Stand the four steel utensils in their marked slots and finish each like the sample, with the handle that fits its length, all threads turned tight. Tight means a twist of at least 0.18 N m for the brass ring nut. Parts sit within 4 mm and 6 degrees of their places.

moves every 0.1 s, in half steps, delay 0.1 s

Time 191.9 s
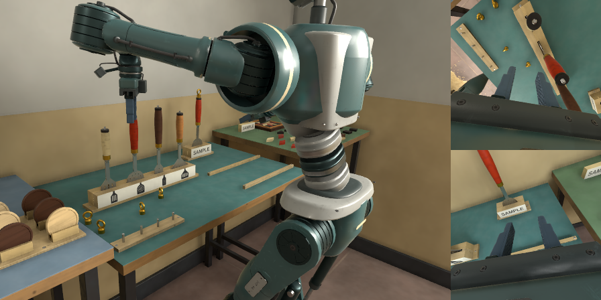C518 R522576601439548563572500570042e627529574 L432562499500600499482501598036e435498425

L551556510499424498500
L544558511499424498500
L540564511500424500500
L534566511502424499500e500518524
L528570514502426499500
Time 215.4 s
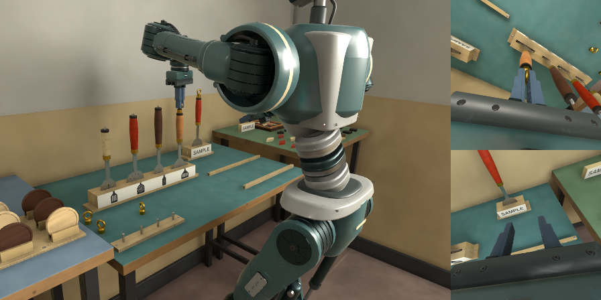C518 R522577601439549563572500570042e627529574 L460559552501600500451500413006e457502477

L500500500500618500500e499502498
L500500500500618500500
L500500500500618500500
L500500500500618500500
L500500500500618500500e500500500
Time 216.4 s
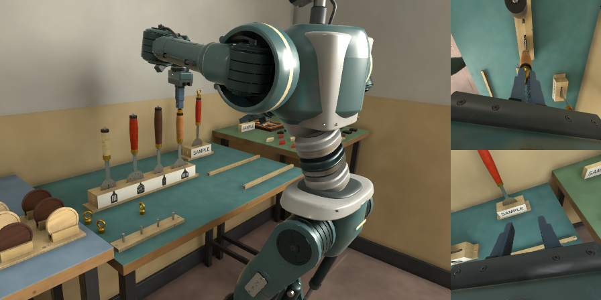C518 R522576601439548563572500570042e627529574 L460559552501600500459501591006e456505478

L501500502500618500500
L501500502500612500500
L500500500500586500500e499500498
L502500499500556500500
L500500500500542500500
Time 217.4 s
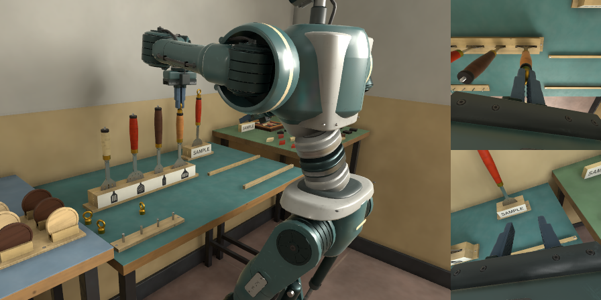C518 R522576601439548563572500570042e627529574 L460559552500600500583500555006e456507478

L500500500500564500500
L500500500500524500500
hold
hold
L500500500500496500533
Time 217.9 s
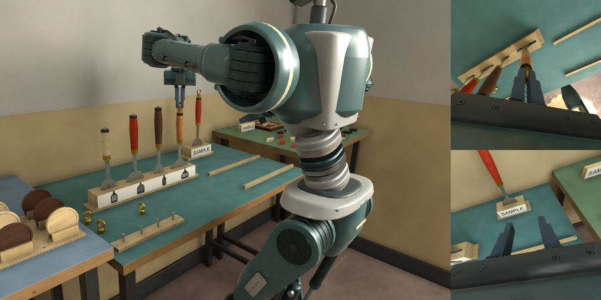C518 R522576601439548563572500570042e627529574 L460559552501600500599499513006e456507478

L500500500500486500500
L500500500499446498500
L500500500499406498500e502492499
L500500500500386500500
L500500500500382500500
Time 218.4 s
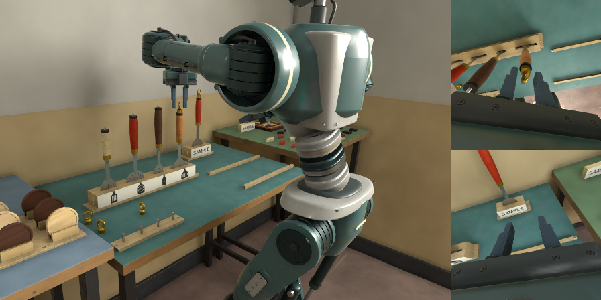C518 R522577601439548563572500570042e627529574 L460559552501600500587499550033e456506478

L500500500500382500500
L500500500500382500500e500496500
L502500499500382500500
L500500500500382500500e501494502
L500500500500382500500
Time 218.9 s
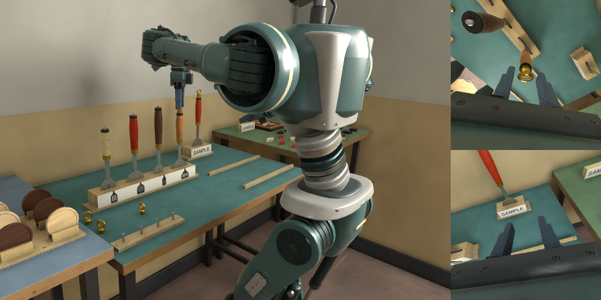C518 R522576601439548563572500570042e627529574 L460559552501600500494500600039e456506477

L500500500500382500500e502492499
L500500500500384500500
L500498500500384500500
L500500500500382500500e502492499
L499502498500382500500
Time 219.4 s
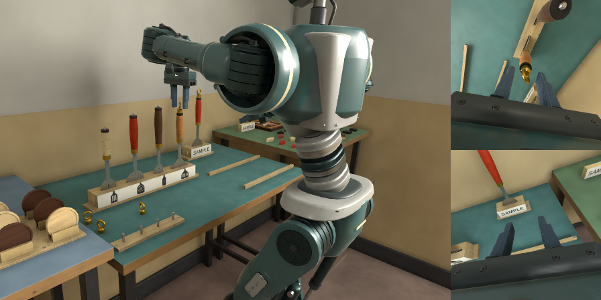C518 R522576601439548563572500570042e627529574 L460559552500600500408500540039e456504478

L500500500500382500500
L500500500500382500500e503494501
L500500500500382500500
L500500500500382500500
L500500500502382499500e500492500
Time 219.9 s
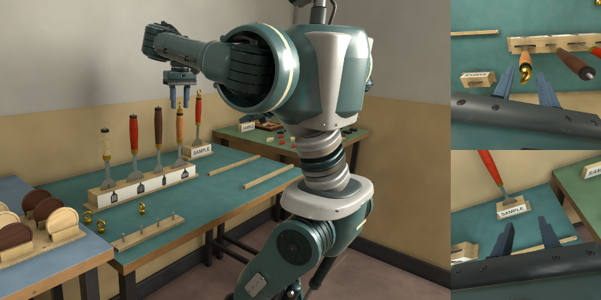C518 R522576601439548563572500570042e627529574 L460559552500600499423500436039e457503478

L500500500500382500500
L500498500500382500500
L502500499500382500500e502490499
L500500500500382500500
L500500500500382500500
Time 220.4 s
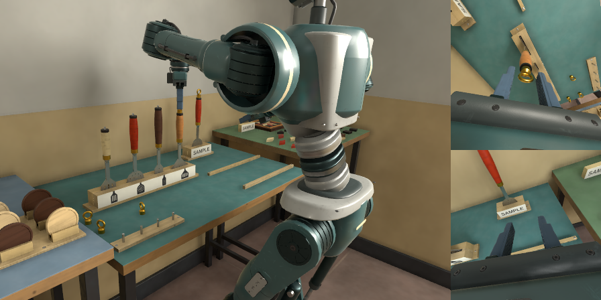C518 R522576601439548563572500570042e627529574 L460559552501600499523499403039e457501478

L500500500502382499500e499490498
L500500500500390500500
L499500498500432500500
L500500500500476500500
hold
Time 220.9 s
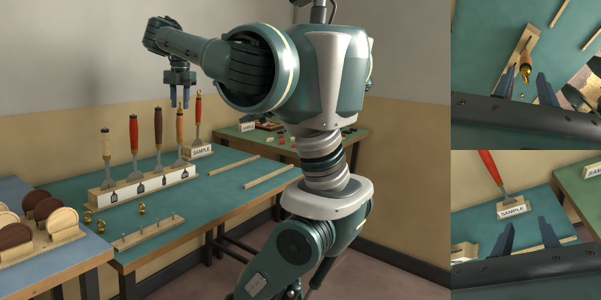C518 R522576601439548563572500570042e627529574 L460559552502600499593498463039e458499478

hold
L500500500500504500461
L500500500500514500500
L500502500500554500500
L498500501501596502500e498506501
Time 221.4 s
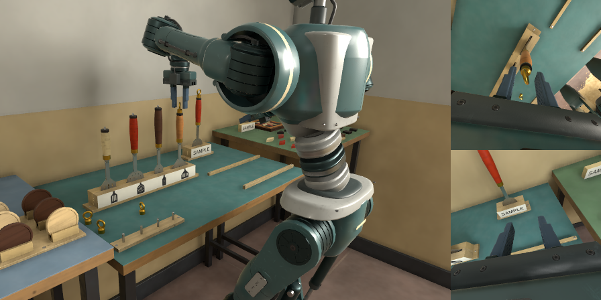C518 R522576601439548563572500570042e627529574 L460559552501600499592498460029e458499478

L498500501501614502500
L500500500500618500500e498506501
L500502500500618500500
L500502500500618500500e498506501
L500502500500618500500
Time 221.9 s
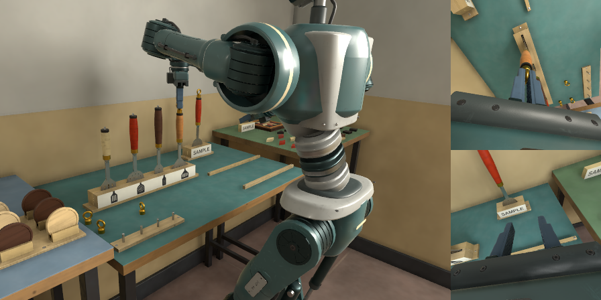C518 R522576601439548563572500570042e627529574 L460559552501600500515500401006e457501478

L500502500500618500500
L500502500500618500500e499502498
L501502502500618500500
L503502501500618500500
L502502499500612500500
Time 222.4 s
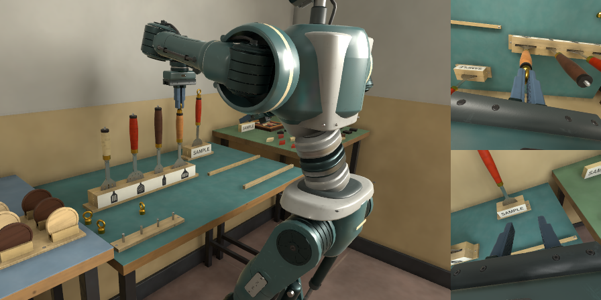C518 R522576601439548563572500570042e627529574 L460559552501600500418501442006e457502478

L500502500500586500500
L500502500500556500500e501496502
L501502502500542500500
L501502502500540500500
L500502500500538500500
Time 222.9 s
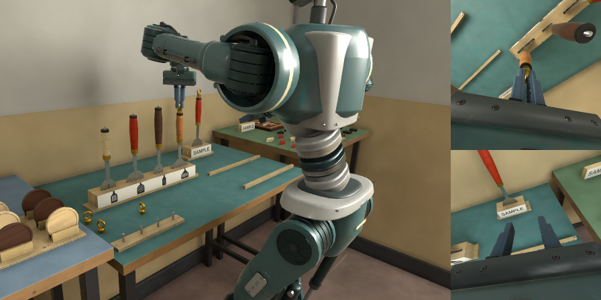C518 R522576601439548563572500570042e627529574 L460559552501600500401501511006e457503478

L500502500500544500500
L502502499500572500500
L502502499500600500500
L500502500500614500500e500500500
L500502500500612500500
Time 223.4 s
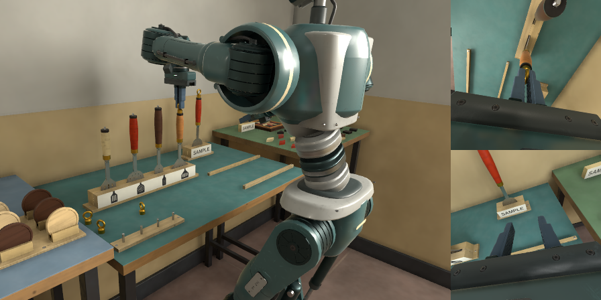C518 R522576601439548563572500570042e627529574 L460559552501600500424501565006e456505477

L501502502500586500500
L500500500500556500500
L500502500500542500500
L500502500500540500500
L500502500500538500500
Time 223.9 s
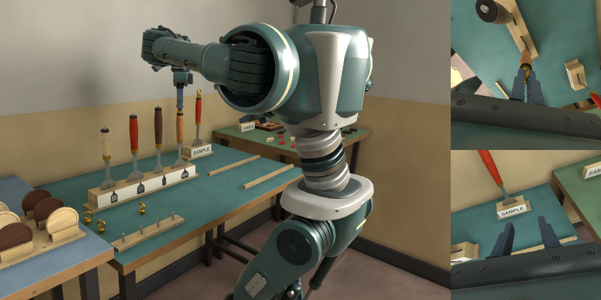C518 R522576601439548563572500570042e627529574 L460559552501600500486500599006e456506477

L500502500500544500500
L500502500500572500500e501496502
L500502500500596500500
L500502500500582500500
L500502500500554500500
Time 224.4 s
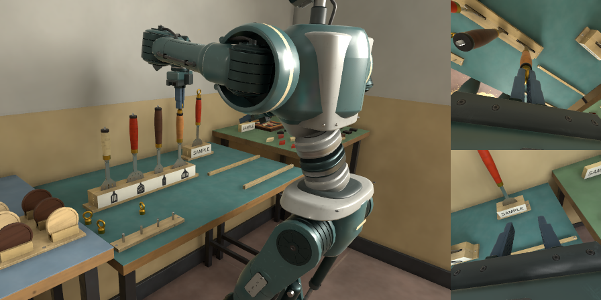C518 R522576601439548563572500570042e627529574 L460559552501600500544500590006e456506478

L500500500500542500500
L500500500500540500500
L500500500500538500500
L500500500500544500500
L500500500500572500500e500496500
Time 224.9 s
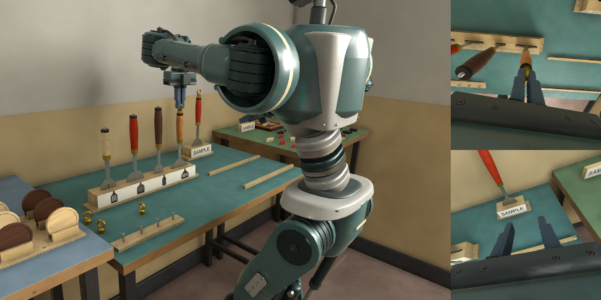C518 R522576601439548563572500570042e627529574 L460559552501600500578500562006e456507477

L500502500500592500500
L500502500500564500500
L500500500500524500500
hold
hold
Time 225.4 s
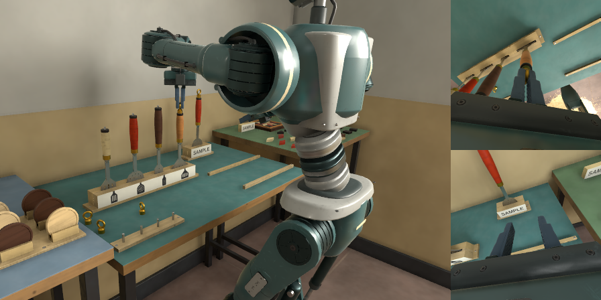C518 R522576601439548563572500570042e627529574 L460559552500600500599500513006e456507477

L500500500500496500533
L500500500500486500500
L500500500500448500500
L501500502500410500500e503494501
L499500503500392500500
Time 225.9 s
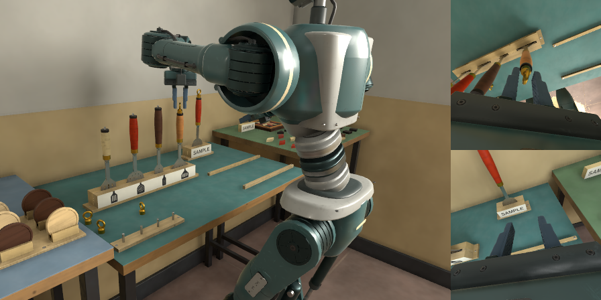C518 R522576601439548563572500570042e627529574 L460559552500600500595500531028e456507477

L498500501502388499500
L500500500502388499500e498494496
L500500500500388500500
L500500500500388500500
L500500500500386500500
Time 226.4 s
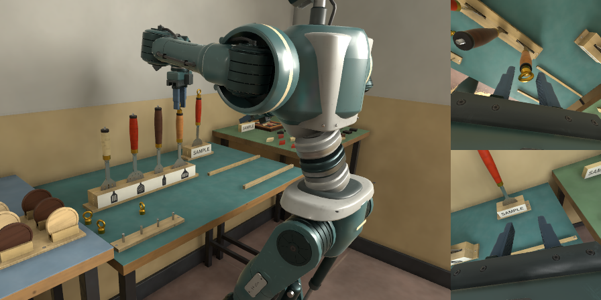C518 R522577601439548563572500570042e627529574 L460559552501600500522500597039e456505477

L500500500499386498500e502492499
L500500500499388498500
L500500500500388500500
L500500500500388500500
L500500500500388500500e501490497
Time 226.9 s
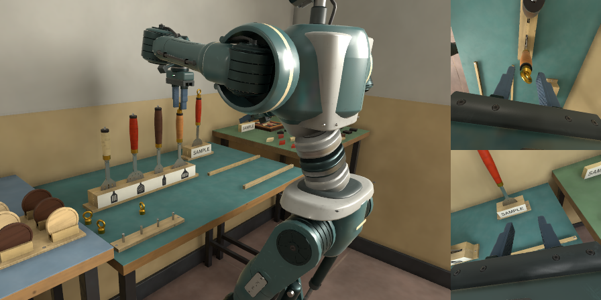C518 R522576601439548563572500570042e627529574 L460559552501600500426501567039e456505478

L500500500500394500500
L500498500500434500500
L500500500
L500500500500496500500
hold
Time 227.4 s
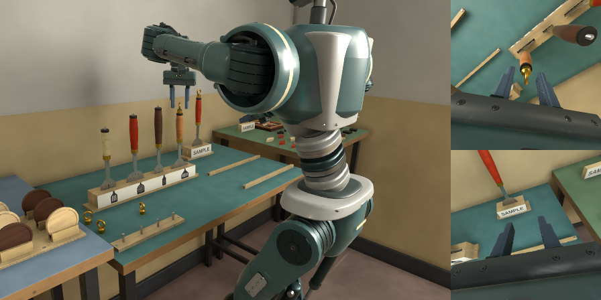C518 R522576601439548563572500570042e627529574 L460559552501600500400501502039e457504478

hold
L500500500500504500461
L500500500500510500500
L500500500500528500500
L500500500500548500500
